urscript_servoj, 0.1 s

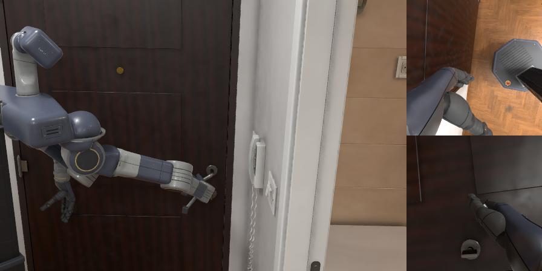R joints 16 67 -113 34 22 31 13, 713 -43 985, 72 22 -66, 1 95 32, 0, tips 64 95 80, 22 81 104, 5 84 111, -13 79 106, -32 68 91. L joints -68 64 131 128 -50 -80 -74, 176 226 978, -69 0 -73, -73 0 69, 96, tips 15 12 123, 21 -106 124, 4 -106 125, -13 -107 122, -28 -104 102. Torso joints 748. Camera -449 -1213 1769, 67 68 -30, 71 -70 2
servoj([0.2869, 1.1643, -1.9787, 0.5880, 0.3861, 0.5397, 0.2302]) # right
rq_move(255) # right
set_thumb([0.064, 0.095, 0.080]) # right
set_index([0.022, 0.081, 0.104]) # right
set_middle([0.005, 0.084, 0.111]) # right
set_ring([-0.013, 0.079, 0.106]) # right
set_little([-0.032, 0.068, 0.091]) # right
servoj([-1.1823, 1.1230, 2.2832, 2.2396, -0.8795, -1.4014, -1.2891]) # left
rq_move(0) # left
set_thumb([0.015, 0.012, 0.123]) # left
set_index([0.021, -0.106, 0.124]) # left
set_middle([0.004, -0.106, 0.125]) # left
set_ring([-0.013, -0.107, 0.122]) # left
set_little([-0.028, -0.104, 0.102]) # left
set_torso([0.748])

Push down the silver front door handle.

servoj([0.4057, 1.1590, -1.9742, 0.7476, 0.4108, 0.4519, 0.1287]) # right
set_index([0.023, 0.078, 0.106]) # right
set_little([-0.031, 0.069, 0.091]) # right
servoj([-1.1875, 1.1278, 2.2840, 2.2445, -0.8811, -1.4000, -1.2871]) # left
